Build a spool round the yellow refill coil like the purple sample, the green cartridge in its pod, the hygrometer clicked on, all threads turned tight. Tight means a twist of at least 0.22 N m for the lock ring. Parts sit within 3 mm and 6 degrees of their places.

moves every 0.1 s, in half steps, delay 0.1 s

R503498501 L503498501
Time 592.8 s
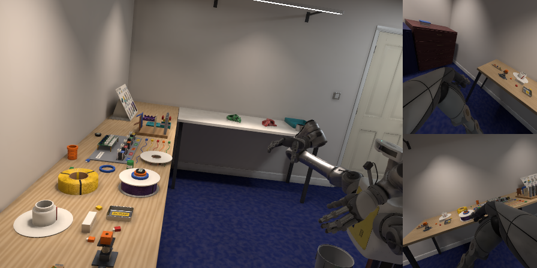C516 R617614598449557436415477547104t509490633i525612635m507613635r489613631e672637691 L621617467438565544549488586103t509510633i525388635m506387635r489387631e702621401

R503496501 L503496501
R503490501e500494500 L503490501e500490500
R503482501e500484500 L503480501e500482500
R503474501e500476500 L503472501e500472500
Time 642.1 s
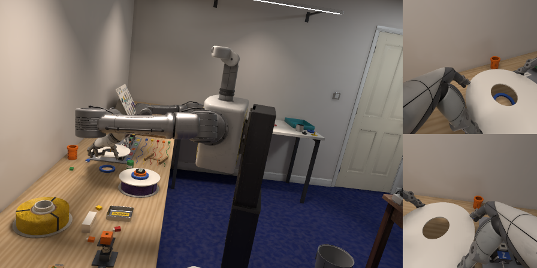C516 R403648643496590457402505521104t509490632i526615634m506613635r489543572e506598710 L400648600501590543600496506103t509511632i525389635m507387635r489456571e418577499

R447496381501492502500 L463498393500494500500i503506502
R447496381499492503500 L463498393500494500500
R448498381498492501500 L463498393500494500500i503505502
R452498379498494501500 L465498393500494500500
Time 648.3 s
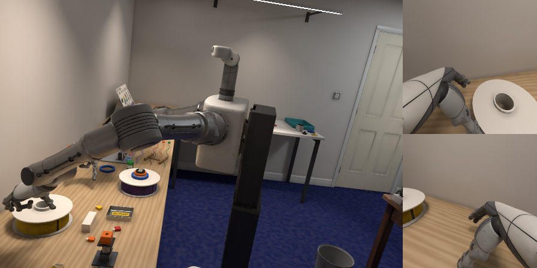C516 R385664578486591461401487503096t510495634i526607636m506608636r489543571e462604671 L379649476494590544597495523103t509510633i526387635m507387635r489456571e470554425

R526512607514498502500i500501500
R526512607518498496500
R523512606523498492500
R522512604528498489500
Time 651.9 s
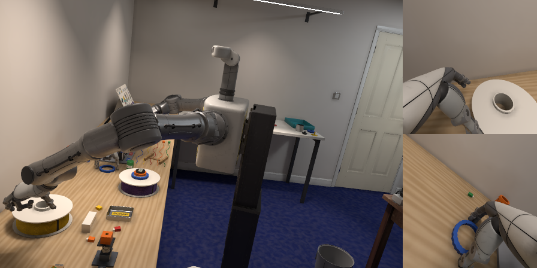C516 R397678635500600500400500497085t511501634i526602636m507604635r489543571e476589694 L379649477494590544597495523103t509510633i526387635m507387635r489456571e470554425

Rt501506500i500496500m500495500
Rt500507500i500499500m500499500
Rt501520500i499495500m500494500r500501498
Rt502530498i499488500m500488499r501500497
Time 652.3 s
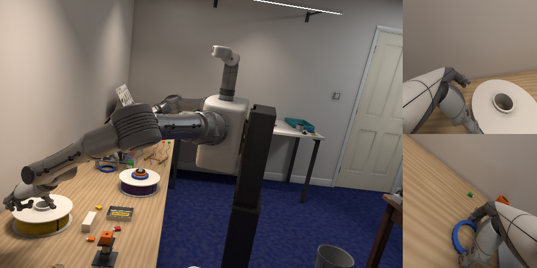C516 R397678635500600500400500497079t511504633i526598635m507599635r489543571e476589694 L379649477494590544597495523103t509510633i526387635m507387635r489456571e470554425

Rt502532497i499485500m500485499
Rt502532496i499484500m500483498r500500497
R503494501t502531496r500500497
R503484501t502531496i498484500r500500497
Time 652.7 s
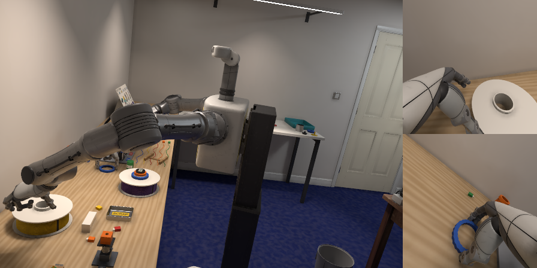C516 R397678635500600500400500497076t511507634i526598635m507599635r489544567e476589694 L379649477494590544597495523103t509510633i526387635m507387635r489456571e470554425

R506470499t502531496r500501497
R513456499t502531496r500501497
R522444496t502530497r500501497
R534434493t502530497m499484499r500501497
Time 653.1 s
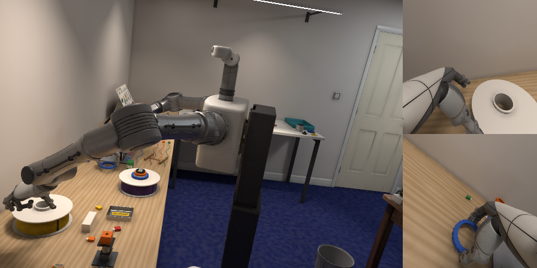C516 R399671634500600500400500497076t511507634i526598635m507599635r489544563e476585696 L379649477494590544597495523103t509510633i526387635m507387635r489456571e470554425

R547428491t502529497i498485500
R555428490t502529497r500501499
R553432491t502529497r500501499
R547442491t502530497
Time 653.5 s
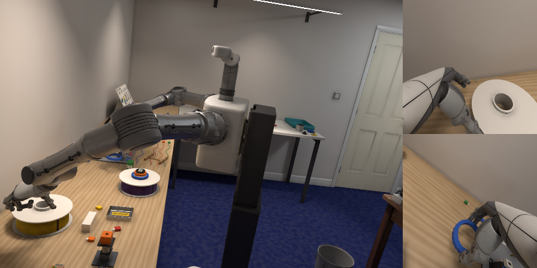C516 R408656632499600500400499497076t511507634i526598635m506599635r489546561e481577700 L379649477494590544597495523103t509510633i526387635m507387635r489456571e470554425

R534458493t501530497
R522474496t501530496
R511488499t501530496i499484500
Rt501530496
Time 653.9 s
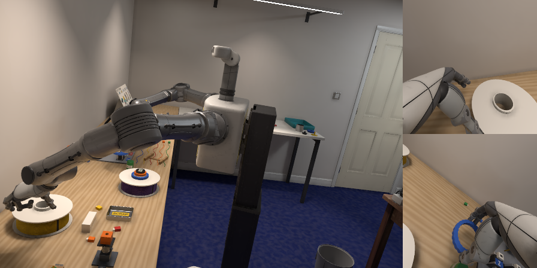C516 R414648631500600500400500497076t511507634i526598635m506599635r489546560e484571703 L379649477494590544597495523103t509510633i526387635m507387635r489456571e470554425

Rt501530496
Rt501530497
Rt501529497i499485500
Rt501528497m500485498
Rt501527498i499486501m500486499 B501502503
Rt501526498 B504507513
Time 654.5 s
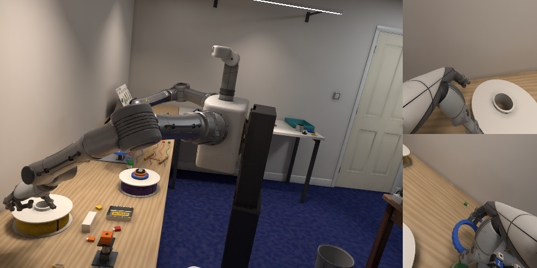C516 R414648631500600500400500497076t511506634i526598635m507599635r489546560e484571703 L379649477494590544597495523103t509510633i526387635m507387635r489456571e470554425

Rt500526498i498487500 B507515528
R500498496t501530497i498485500m500485499 B511523543
Rt501532496m500485498 B514530555
Rt501533496 B517535564
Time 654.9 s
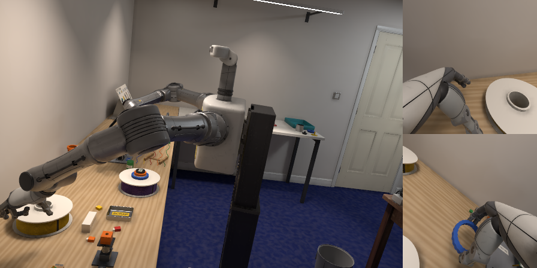C516 R406648617500600500401500489076t511506634i526597636m507599635r489546560e470571693 L383648461491590543595495530103t509510633i526387635m507387635r489456571e476554415

Rt501532496m500485498 B518538570
Rt501532496 B518540574
Rt501532496 B517540574
Rt501532496 B517538570
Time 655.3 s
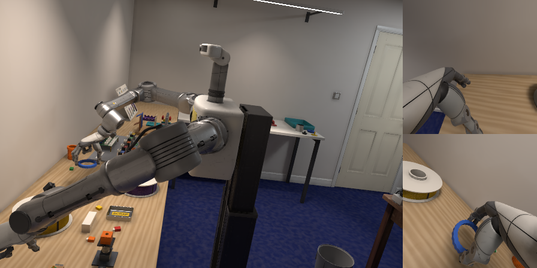C516 R387648572500600500405500470076t511506634i526597636m507599635r489546560e435571660 L396649414483590540587495549103t509510633i526387635m507387635r489456571e497554389

Rt501532496 B516534563
Rt501532496 B513529554
Rt501532496 B510522542
Rt501532496 B507514528
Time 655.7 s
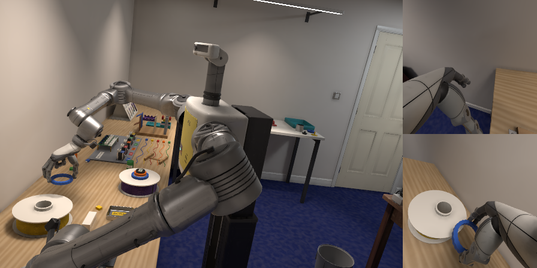C516 R379648528500600501412500452076t511506634i526597636m507599635r489546560e409571624 L417649375475590537576495564103t509510633i525387635m507387635r489456571e521554370

Rt501532496 B504506513
Rt501532496
Rt501532496
Rt501532496
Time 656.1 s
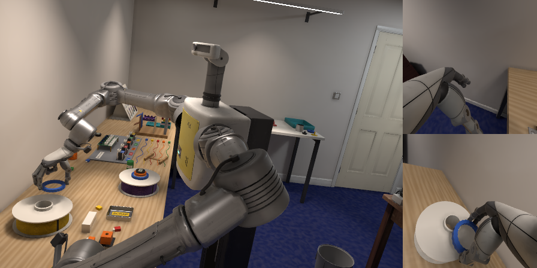C516 R379648517500600501415500448076t511506634i526597636m507599635r489546560e404571614 L424649365473590535573495568103t509510633i525387635m507387635r489456571e528554365

Rt501532496
Rt501532496
Rt501532496
Rt501532496
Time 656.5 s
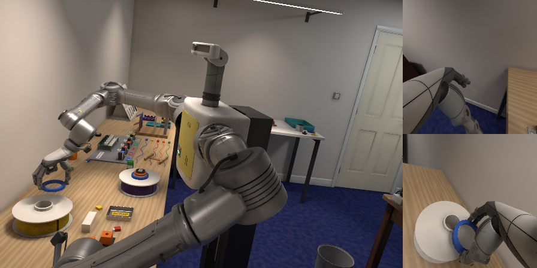C516 R378648517500600500415500448076t511506634i526597636m507599635r489546560e403571614 L424649366473590535573495568103t509510633i525387635m507387635r489456571e528554365

Rt500532496
Rt500532496
Rt500532496
R502500499500498500500t500532496 L501498506
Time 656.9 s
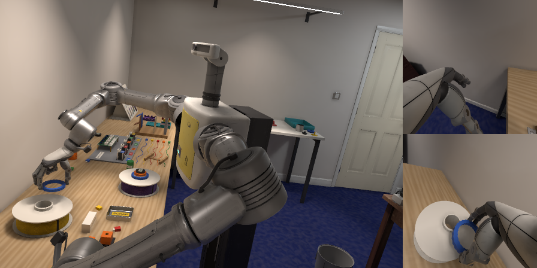C516 R378648517500600500415500448076t511506634i526597636m507599635r489546560e404571614 L424649366473590535573495568103t509510633i525387635m507387635r489456571e528554365

R501502493500496500500t500532496 L498498514501502502500
R499504483500490500500t500532496 L491498528503504501500
R495508471498484501500t500532496 L486500542503504501500
R495512460498480501500t500532496 L481502558505506502500
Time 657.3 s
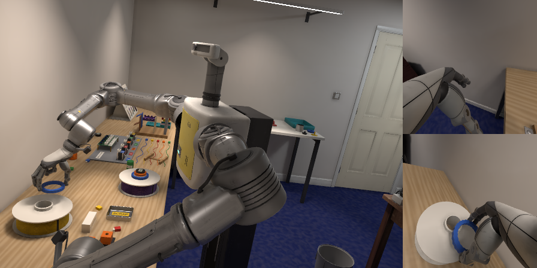C516 R378649515500600501417500445076t511506634i526597636m507599635r489546560e403571613 L423649368473589536574495567103t509510633i525387635m507387635r489456571e527555365

R494518454500476500500t500532496 L475502574509508505500
R497520455500476500500t500532496 L471504589509510505500
R496520464498480501500t500532496 L468504597509512505500
R498518477498486501500t500532496 L466504602510512507500
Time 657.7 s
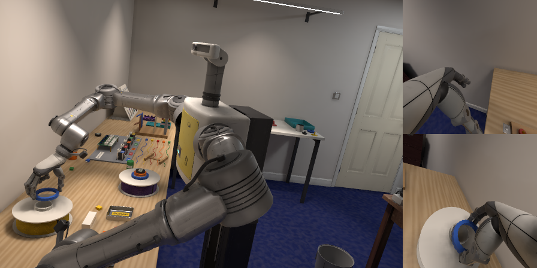C516 R377652506500600501426501433076t511506634i526597636m507599635r489546560e400574606 L419650380473587542577493563103t509510633i525387635m507387635r489456571e522556365

R501514488t500532496 L467502604510512507500
R501508497498498501500t500532496 L467502604510510507500e446532503
Rt500532496 L466504602510510507500
R502500504t500532496 L466504602510510507500
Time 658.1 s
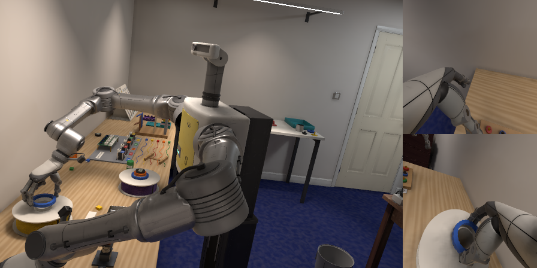C516 R376656501500600500432500427076t511506634i526597636m507599635r489546560e399576603 L410651404474582551583493555103t509510633i525387635m507387635r489456571e513562365

Rt500532496 L466506602510512507500
Rt500532496 L465504600511510508500
Rt500532496 L465504600511510508500
Rt500532496 L467504599509510509500
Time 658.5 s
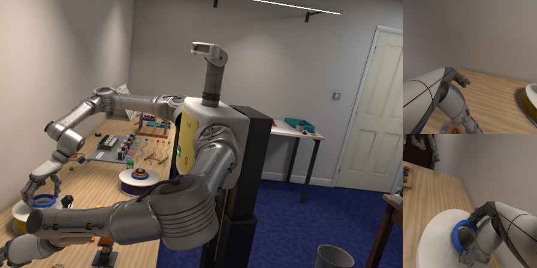C516 R376656502500600500432500427076t511506634i526597636m507599635r489546560e399577603 L402652426474577559588493548103t509510633i525387635m507387635r489456571e502572366

Rt500532496 L465504600509510509500
Rt500532496 L465504600511510508500
Rt500532496 L466504602511510510500e442558532
Rt500532496 L466504602511508510500
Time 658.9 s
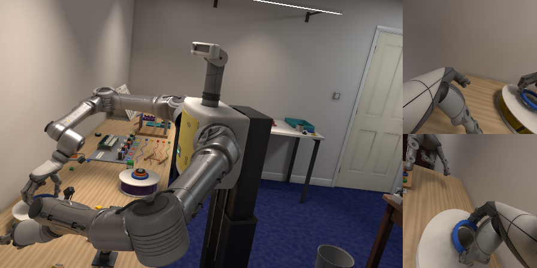C516 R376656502500600500432500427076t511506634i526597636m507599635r489546560e399577603 L395653447475571566591495540103t509510633i525387635m507387635r489456571e491585371

R503498501t500532496 L467506599509508509500
Rt500532496 L468506597509508509500
Rt500532496 L470504591510508511500
Rt500532496 L472502582509506509500
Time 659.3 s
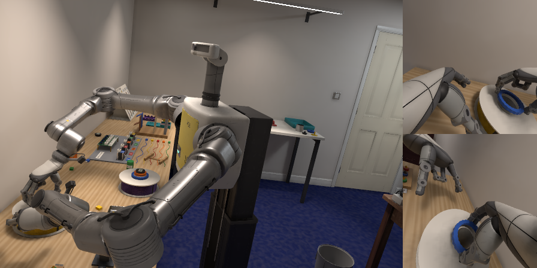C516 R376656502500600500432500427076t511506634i526597636m507599635r489546560e399577603 L388654466475565572594498535103t509510633i525387635m507387635r489456571e480598379

Rt500532496 L479502567508504507500
Rt500532496 L484502551505504506500
Rt500532496 L490502536
Rt499532496 L494500520
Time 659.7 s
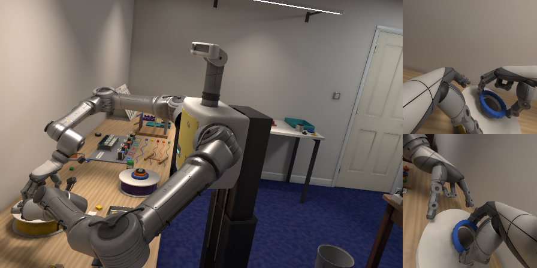C516 R376656502500600500432500427076t511506634i526597636m507599635r489546560e399577603 L382655482475559577595501530103t509510633i525387635m507387635r489456571e473607387

Rt499532496 L499498507503500501500
Rt499532496 L503498501
Rt499532496
Rt499532496
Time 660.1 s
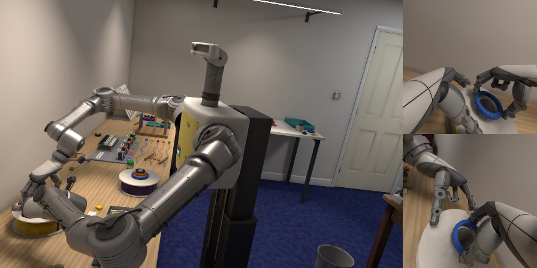C516 R376656502500600500432500427076t511506634i526597636m507599635r489546560e399577603 L380655486475557578596502529103t509510633i525387635m507387635r489456571e472609389

Rt499532496
Rt499532496
Rt499532496 L504500498
R504500498t499532496
Rt499532496
Rt499532496
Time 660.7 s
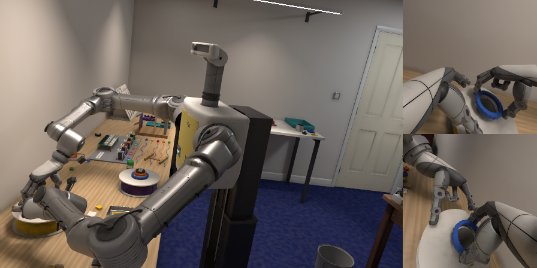C516 R376657501500600500432500427076t511506634i526597636m507599635r489546560e399577603 L381656486475557578596502529103t509510633i525387635m507387635r489456571e472609389

Rt499532496
Rt499532496
R503502501t499532496
R503506501t499532496
R503510501t499532496 L503502501
R503514501t499532496 L503510501
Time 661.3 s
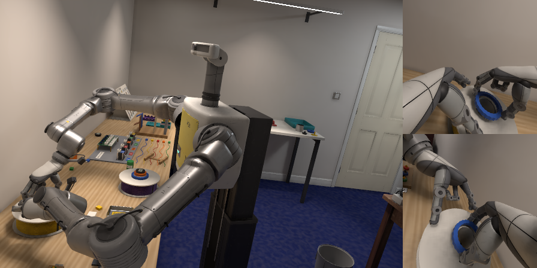C516 R376657502500600500432500427076t511506634i526597636m507599635r489546560e399577603 L381656486475557578596502529103t509510633i525387635m507387635r489456571e472609389

R503514501t499532496 L503518501498500501500e503520507
R503510501500502500500t499532496 L503522501e507526510
R503504501502524499500t499532496 L503520501e507524510
R503502501502552499500t499532496 L502514499e506520508
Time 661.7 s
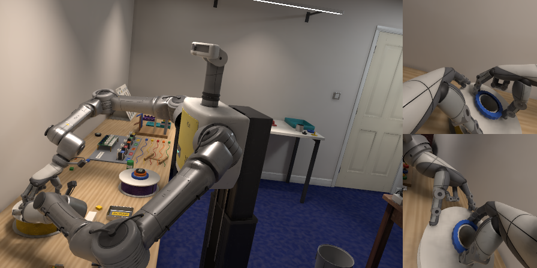C516 R377660502500600500430500429076t511506634i526598636m507599635r489546560e399579602 L381660486475558578596503529103t509510633i525387635m507387635r489456571e474613390

R502502499500580500500t499532496 L502510499e505518506
R501502497500600500500t499531497i499484500 L503506501e503514505
R501502497502610499500t499531497 L500504500
R499502498502612499500t499531496m500484499 L500504500
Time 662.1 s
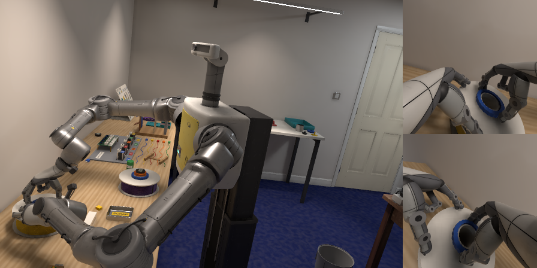C516 R376660501500600499402500482076t511506634i527598636m507599635r489546560e398585594 L381661486475558578596503529103t509510633i525387635m507387635r489456571e475617391

R502502499502612499500t499532496e492516389
R502504499504612498500t499532496i498485500e491480381 Lm499500500
R500504500504612498500t499532496e493456382
R500502500502612499500t499532496e500454392 Lm498500500
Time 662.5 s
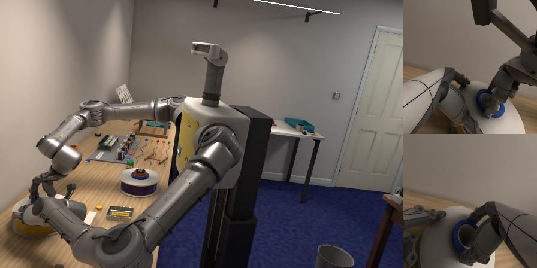C516 R376660501500600499419501559076t511506634i527598636m508599635r489546560e395588572 L381661486475557578596502529103t509511633i525387635m508387635r489456571e475617391

R501502502502612499500t499531496e506460404
R501502502501612497500t499531496e510468418
R499502503499612498500t499531496e512476435
R499502503499612498500t499531496e512502459 Lt500499500
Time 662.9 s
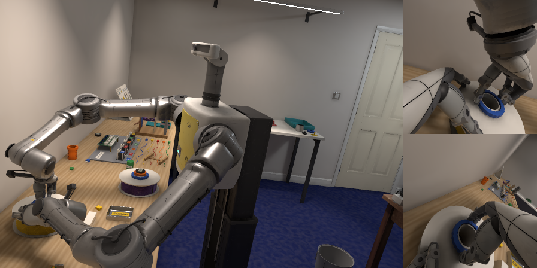C516 R376661501500600500487500599076t511507634i527598636m508599635r489546560e396578553 L381661486475557578596502529103t509511633i525387635m507387635r489456571e475617391

R499500503499612498500t499531497e509524476
R501500502497610499500t499531497
R501502502498596501500t499531496 Lt500498501m498500501
R501500502497576499500t499531496
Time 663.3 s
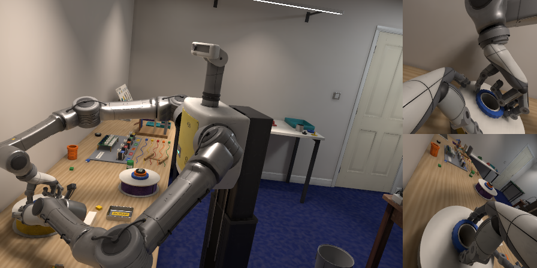C516 R375661501500600500562500578076t511507634i527598636m508600635r489546560e398581548 L381661486475557578596502529103t509511632i525387635m507387635r489456571e475617391

R501500502497544499500t500531496 L503504501
Rt500531496 Lm498500500
Rt500531496
R502500499500500500500t500531496
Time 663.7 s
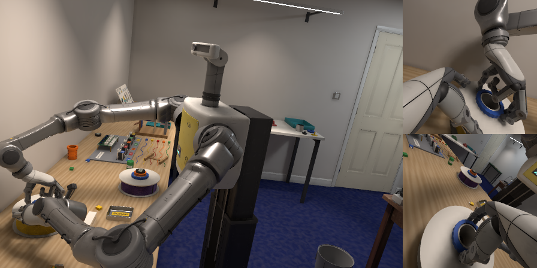C516 R375661502500600500581500559076t511507634i527598636m508600635r489546560e397585551 L381661486475557578596503529103t509510633i525387635m507387636r489456571e476617391

Rt500531496
Rt500531496
R502500499498500501500t500531496
Rt500531496
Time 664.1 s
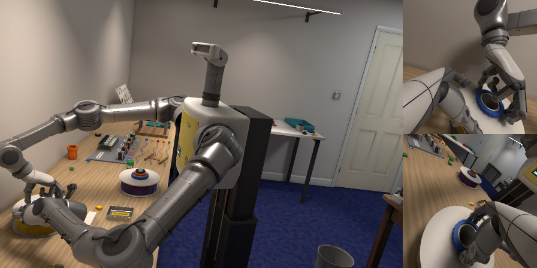C516 R375661502500600501581499559076t511507634i527598636m508600635r489546560e397585551 L381661486475557578596503529103t509510633i525387635m507387635r489456571e475617391

Rt500531496m499483498 Lm498501500
Rt500531496 Lt500498500
Rt500531496
Rt500531496
Rt500531496
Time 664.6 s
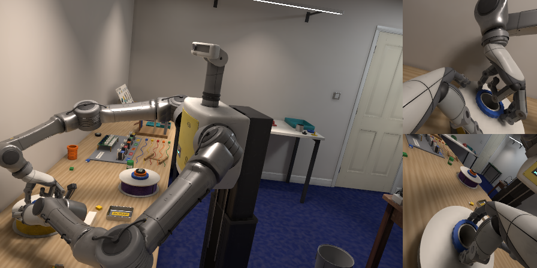C516 R375661502500600500581500559076t511507634i527598636m507600635r489546560e397585551 L381661486475557578596503529103t509511633i525387635m507387635r489456571e475617391

Rt500531496
Rt500531496
Rt500531496
Rt500531496 Lt501496501
Rt500531496 Lt501495501m499502500
Rt501531496
Rt501531496
Rt500525498i498487500m500486499
Rt500509500i499495500m500495500
Rt500499500i500501500m500501500 Lm498502501
hold
Rt500499500
Ri500501500m500501500
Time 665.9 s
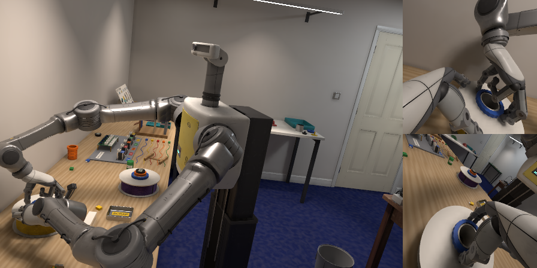C516 R375661502500600500581500559079t511505634i527600635m508601635r489546560e397585551 L381661486475557578596502529103t509509633i525387635m507387635r489456571e475617391

Rt500498500i500502500m500502500
Rt499494500i499506500m499506500r500499503 Lm498502500
Rt498490500i499510500m499509500r500499506
Rt498491500i499505501r500499506
Ri499503500m500503500r500499506
Ri499499500r500499505
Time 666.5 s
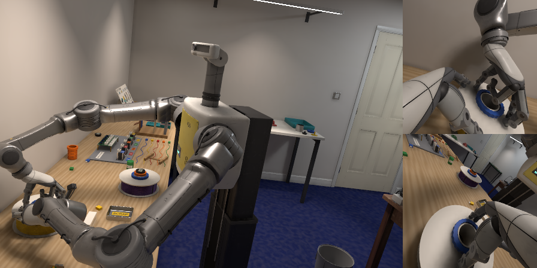C516 R375661501500600500581500559099t509495634i526610635m507611635r489545565e397585551 L381661486475557578596503529103t509509633i525387635m507387635r489456571e475617391

R502498504500498500500i500499500m500498500r500499504
R501498502500476500500i500499500
R503498501500448500500m500498500
R504496498501420502500
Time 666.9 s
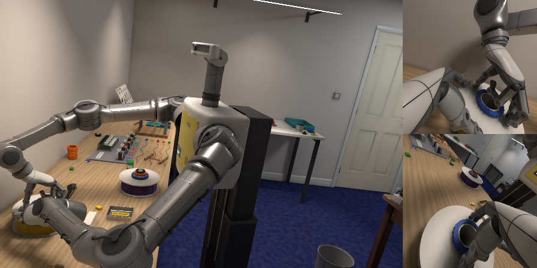C516 R375661502500600500577500564100t509493634i526609636m507610635r489544571e397584550 L381661486475557578596503529103t509509633i525387635m507387635r489456571e475617391

R504496500501400502500
R503494501500392500500
R503494501500390500500
R503496501500390500500 Lm499502501
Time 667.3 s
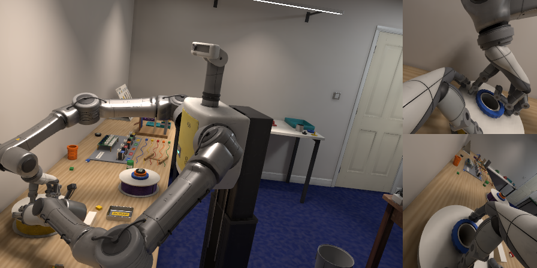C516 R376660501500600500519500598099t509493634i526609636m507609635r489544571e397576548 L381661486475557578596503529103t509508633i525387635m507387635r489456571e475617391

R504498503501390502500
R504498503501392502500e496446524
R504498503500392500500
R503498501500392500500
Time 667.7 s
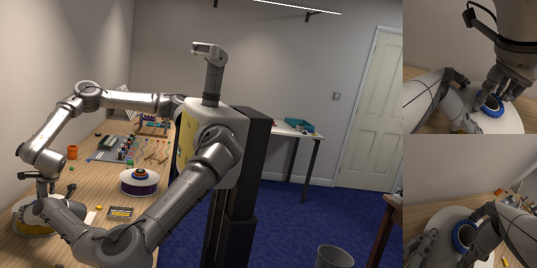C516 R376660501500600500442500581099t509493634i526609636m507609635r489544571e396564552 L381661486475557578596503529103t509508633i525387635m507387636r489456571e475617391

R504498503500392500500
R504500503500390500500
R504500503499390498500e500464571 Lm498502500
R502500504497392499500
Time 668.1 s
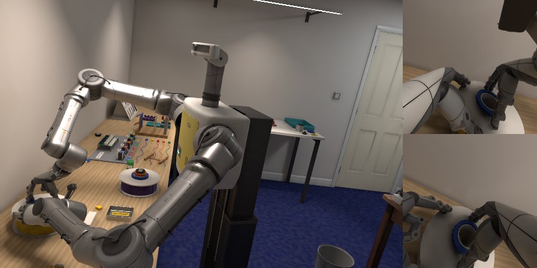C516 R376660501500600501401500514099t509493634i526609636m507609635r489544571e395554563 L381661486475557578596503529103t509508633i525387635m507387636r489456571e475617391

R502500504497394499500
R502502504497408499500e507474543
R499500503497426499500
R496498502497458499500
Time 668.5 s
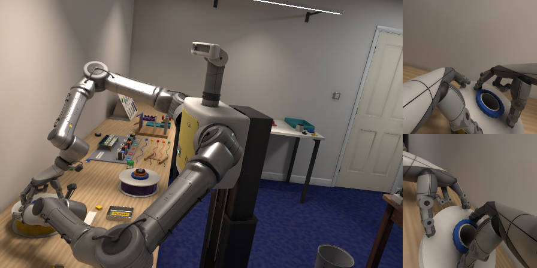C516 R377661501500600501419501441099t509493634i526609636m507609635r489544571e396547576 L381661486475557578596503529103t509508633i525387635m507387635r489456571e475617391

R496498502497486499500
R498498501
Rt500501500m500498500
Rt501505500i500496500m500495500
